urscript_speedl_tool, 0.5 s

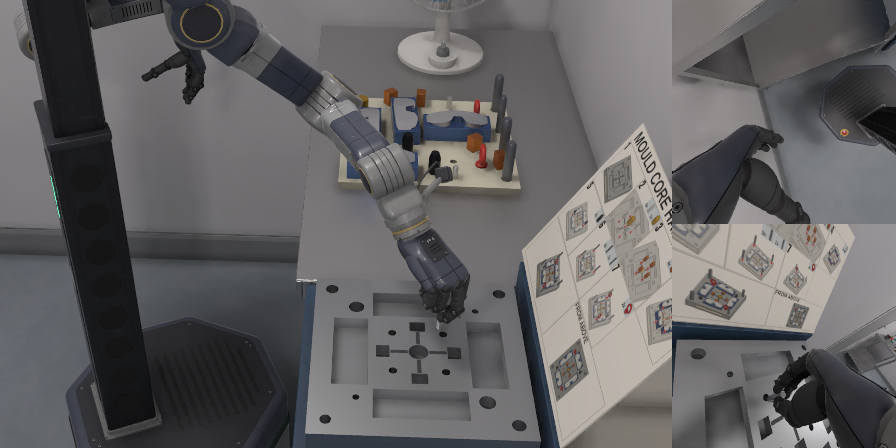R 175 984 1044, 2 100 -2, 68 -3 -73, 2, tips 15 36 123, 23 52 125, 5 54 125, -10 43 56, -22 42 51. L -355 1024 1782, -67 73 -13, -65 -66 -37, 96, tips 15 12 123, 21 -106 124, 4 -106 125, -13 -107 122, -28 -104 102. Base. Camera 1087, 1 62 79, 100 -1 0

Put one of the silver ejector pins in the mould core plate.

speedl(in_tool([0.005, 0.005, 0.008, 0.03, -0.03, 0.00]), a=5) # right
rq_move(255) # right
set_thumb([0.000, 0.000, 0.000]) # right
set_index([0.000, 0.000, 0.000]) # right
set_middle([0.000, 0.000, 0.000]) # right
set_ring([0.000, 0.000, 0.000]) # right
set_little([0.000, 0.000, 0.000]) # right
speedl(in_tool([0.000, 0.000, 0.000, 0.00, 0.00, 0.00]), a=5) # left
rq_move(0) # left
set_thumb([0.000, 0.000, 0.000]) # left
set_index([0.000, 0.000, 0.000]) # left
set_middle([0.000, 0.000, 0.000]) # left
set_ring([0.000, 0.000, 0.000]) # left
set_little([0.000, 0.000, 0.000]) # left
set_base([0.000, 0.000, 0.000])
